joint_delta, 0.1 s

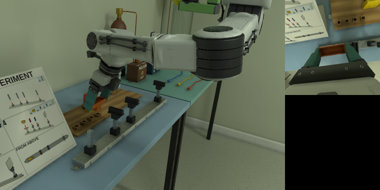R joints -98 86 98 115 -75 -65 160, 699 252 182, 36 1 -93, 2 -100 0, 76. Torso joints 468. Base. Camera 209 901 541, 41 -83 -37, -88 -47 8

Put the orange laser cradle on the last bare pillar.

R454505509459458524603490 B500500500
